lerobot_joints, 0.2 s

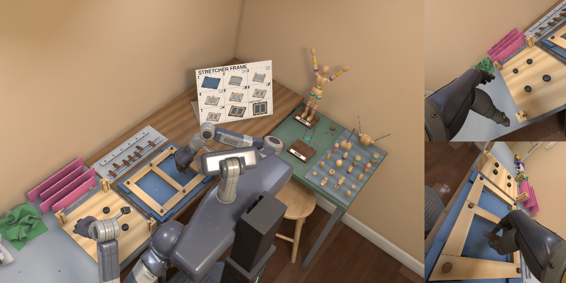R joints 77 67 -86 113 91 -71 -46, 397 -206 51, 11 -4 -99, 26 97 -1, 3, tips 15 34 124, 17 60 125, 7 45 63, -10 43 56, -22 42 51. L joints -99 -67 140 129 76 -112 27, 347 321 203, 0 0 -100, -100 0 0, 96, tips 15 12 123, 21 -106 124, 4 -106 125, -13 -107 122, -28 -104 102. Torso joints 500. Base. Camera -335 658 1571, 37 -54 -76, -76 -64 9
{"right_j1.pos": 77.3, "right_j2.pos": 67.2, "right_j3.pos": -86.1, "right_j4.pos": 112.6, "right_j5.pos": 90.8, "right_j6.pos": -71.0, "right_j7.pos": -46.4, "right_grip.pos": 4, "right_thumb_x.pos": 15.2, "right_thumb_y.pos": 34.0, "right_thumb_z.pos": 123.7, "right_index_x.pos": 16.6, "right_index_y.pos": 60.0, "right_index_z.pos": 125.1, "right_middle_x.pos": 6.6, "right_middle_y.pos": 44.7, "right_middle_z.pos": 62.6, "right_ring_x.pos": -10.4, "right_ring_y.pos": 42.5, "right_ring_z.pos": 56.0, "right_little_x.pos": -21.9, "right_little_y.pos": 41.8, "right_little_z.pos": 51.0, "left_j1.pos": -99.5, "left_j2.pos": -66.5, "left_j3.pos": 139.8, "left_j4.pos": 128.9, "left_j5.pos": 76.0, "left_j6.pos": -111.7, "left_j7.pos": 26.8, "left_grip.pos": 100, "left_thumb_x.pos": 15.0, "left_thumb_y.pos": 12.0, "left_thumb_z.pos": 123.1, "left_index_x.pos": 21.1, "left_index_y.pos": -105.7, "left_index_z.pos": 124.2, "left_middle_x.pos": 4.0, "left_middle_y.pos": -106.2, "left_middle_z.pos": 125.3, "left_ring_x.pos": -12.5, "left_ring_y.pos": -106.9, "left_ring_z.pos": 121.5, "left_little_x.pos": -28.1, "left_little_y.pos": -104.4, "left_little_z.pos": 102.2, "t1.pos": 499.8, "forward.pos": 0.0, "left.pos": 0.0, "turn_left.pos": 0.0}

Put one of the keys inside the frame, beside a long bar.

{"right_j1.pos": 76.8, "right_j2.pos": 67.1, "right_j3.pos": -87.6, "right_j4.pos": 110.9, "right_j5.pos": 96.9, "right_j6.pos": -74.9, "right_j7.pos": -62.3, "right_grip.pos": 0, "right_thumb_x.pos": 19.2, "right_thumb_y.pos": 50.0, "right_thumb_z.pos": 118.7, "right_index_x.pos": 18.7, "right_index_y.pos": 44.0, "right_index_z.pos": 119.3, "right_middle_x.pos": 6.6, "right_middle_y.pos": 44.7, "right_middle_z.pos": 62.5, "right_ring_x.pos": -10.6, "right_ring_y.pos": 42.8, "right_ring_z.pos": 55.6, "right_little_x.pos": -21.2, "right_little_y.pos": 40.9, "right_little_z.pos": 51.8, "left_j1.pos": -99.4, "left_j2.pos": -66.4, "left_j3.pos": 139.6, "left_j4.pos": 128.9, "left_j5.pos": 75.8, "left_j6.pos": -111.7, "left_j7.pos": 26.7, "left_grip.pos": 100, "left_thumb_x.pos": 15.0, "left_thumb_y.pos": 12.0, "left_thumb_z.pos": 123.1, "left_index_x.pos": 21.1, "left_index_y.pos": -105.7, "left_index_z.pos": 124.2, "left_middle_x.pos": 4.0, "left_middle_y.pos": -106.2, "left_middle_z.pos": 125.3, "left_ring_x.pos": -12.5, "left_ring_y.pos": -106.9, "left_ring_z.pos": 121.5, "left_little_x.pos": -28.1, "left_little_y.pos": -104.4, "left_little_z.pos": 102.2, "t1.pos": 500.3, "forward.pos": 0.0, "left.pos": -0.1, "turn_left.pos": 0.0}
